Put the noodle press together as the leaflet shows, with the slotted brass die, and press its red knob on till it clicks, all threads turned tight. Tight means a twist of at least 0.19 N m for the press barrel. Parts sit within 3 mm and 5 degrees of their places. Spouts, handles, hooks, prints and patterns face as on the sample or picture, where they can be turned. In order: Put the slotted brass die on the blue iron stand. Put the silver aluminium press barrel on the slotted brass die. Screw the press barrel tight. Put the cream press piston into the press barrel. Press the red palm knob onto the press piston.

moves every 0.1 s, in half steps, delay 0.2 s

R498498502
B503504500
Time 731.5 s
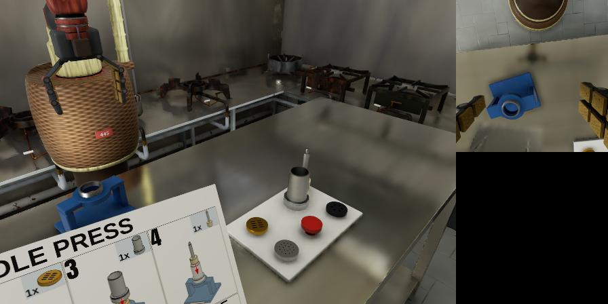C529 R414564424500600500579500561132e378422491

B509513500
R502496500 B518526500
B526538501
B532546501
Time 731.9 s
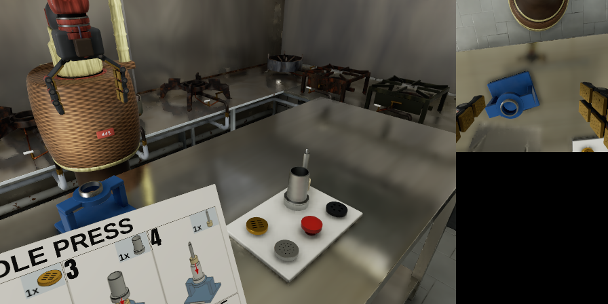C529 R416564424501600500579499561132e380422491

B535550501
B534550501
B531545501
B525536500
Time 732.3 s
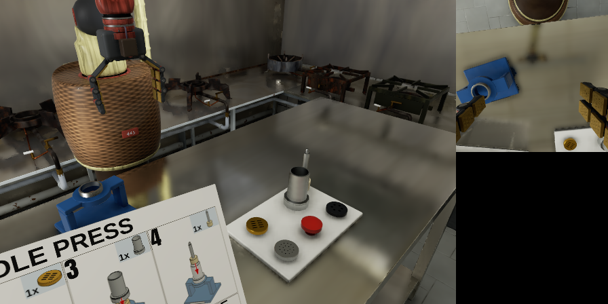C529 R442564425500600500579500561132e402422492

B517524500
hold
hold
hold
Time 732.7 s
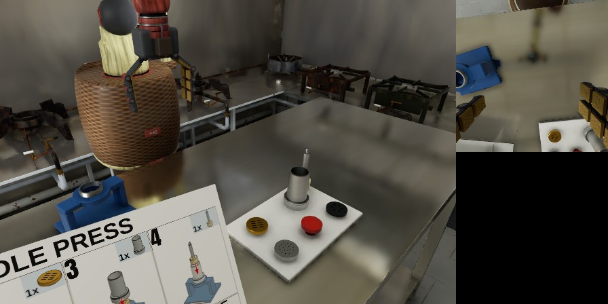C529 R457564426500600500579500561132e419422494

hold
hold
hold
hold
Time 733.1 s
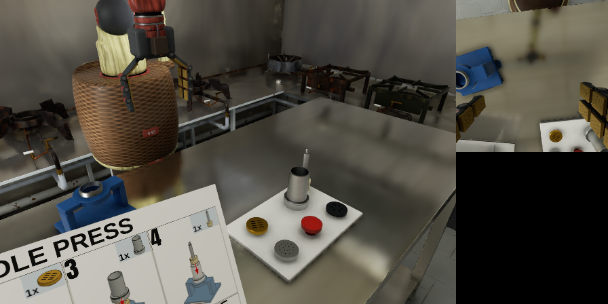C529 R455564426500600500579500561132e420422494

hold
hold
hold
hold
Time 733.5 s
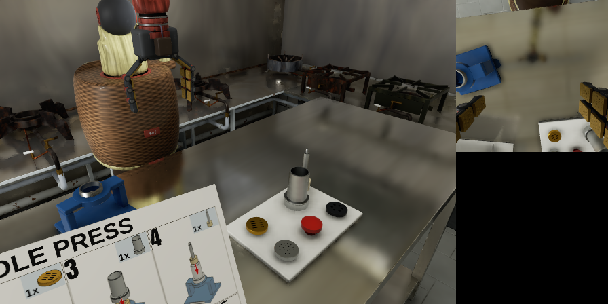C529 R457564426500600500579500561132e420422494

R512508492500500500460
R525520482500500500460
R544538467500500500460
R559550455
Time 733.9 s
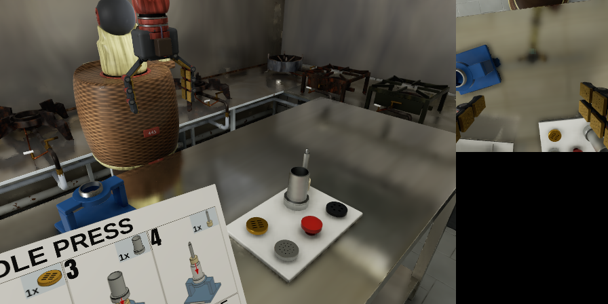C529 R458565425500600500579500561132e421422493

R568560449500500500460
R572562448498500498460
R572562448498500498460
R572560448498500498465
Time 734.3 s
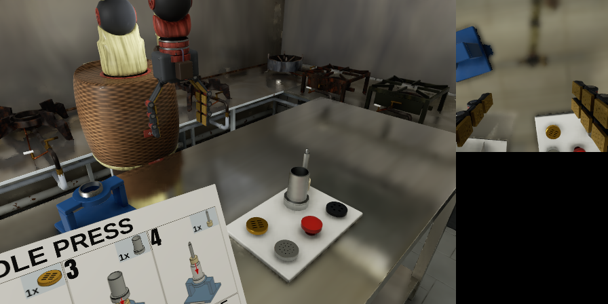C529 R470576416499600501579500561111e430431481

R572560448
R572560448
R572562446
R574562446
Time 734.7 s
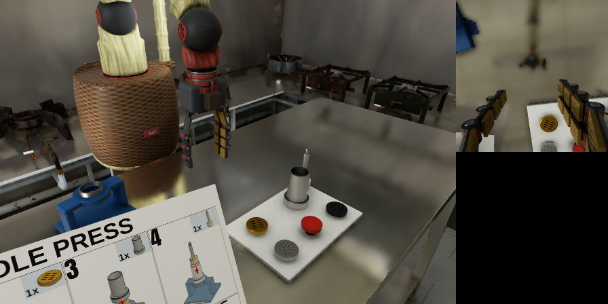C529 R485589405499600501579500561074e442444468

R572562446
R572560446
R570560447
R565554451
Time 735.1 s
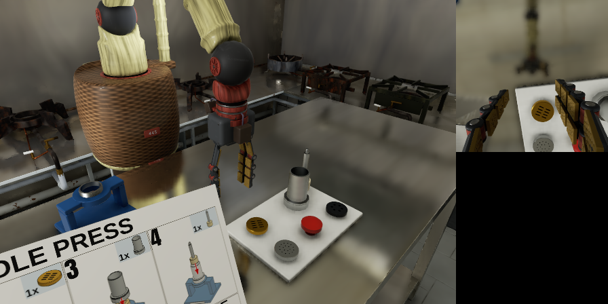C529 R501603394499600501579500561072e453460458

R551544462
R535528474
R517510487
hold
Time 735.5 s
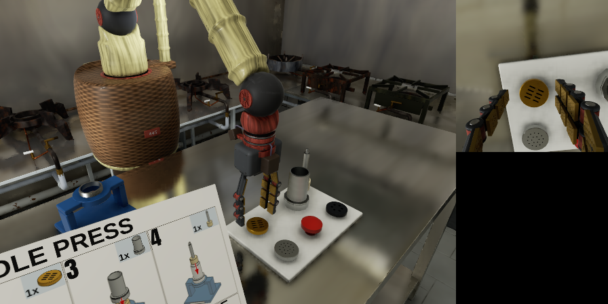C529 R513614385499600501579500561072e461478451

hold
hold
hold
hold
